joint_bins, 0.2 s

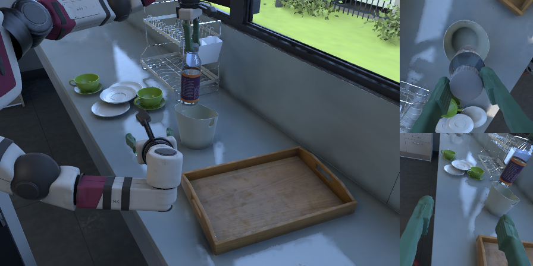R joints 53 -7 33 -107 99 -100, 427 130 304, -49 82 -30, 86 51 -1, 85. L joints 41 78 48 -119 111 -39, 414 562 394, 6 -2 -100, -13 -99 1, 39. Torso joints 871. Camera 727 -534 794, -21 81 -55, 97 26 1

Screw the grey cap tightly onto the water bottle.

128 128 128 128 128 128 217 124 129 129 136 117 130 75 128
